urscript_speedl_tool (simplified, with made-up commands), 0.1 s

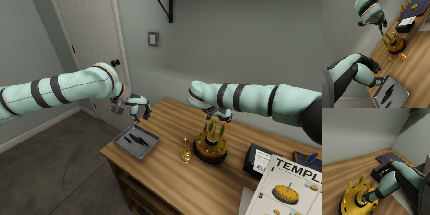R 231 389 437, 9 93 36, 97 0 -25, 47, tips 13 -2 104, 13 79 106, 5 36 63. L -79 326 381, 0 100 0, -76 0 -65, 19, tips 13 -23 105, 20 -56 105, 5 -56 106. Base. Head 15 31. Camera 598, -1 59 81, 100 2 0

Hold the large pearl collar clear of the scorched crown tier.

right: speedl(in_tool([-0.028, -0.010, 0.070, 0.00, 0.00, 0.00]), a=5)
right: rq_move(122)
right: set_thumb([0.000, 0.012, 0.001])
right: set_index([0.000, -0.016, 0.004])
right: set_middle([0.000, 0.000, 0.000])
left: speedl(in_tool([0.000, 0.000, 0.000, 0.00, 0.00, 0.00]), a=5)
left: rq_move(193)
left: set_thumb([0.000, 0.000, 0.000])
left: set_index([0.000, 0.000, 0.000])
left: set_middle([0.000, 0.000, 0.000])
set_base([0.000, 0.000, 0.00])
set_head([0.00, 0.00])
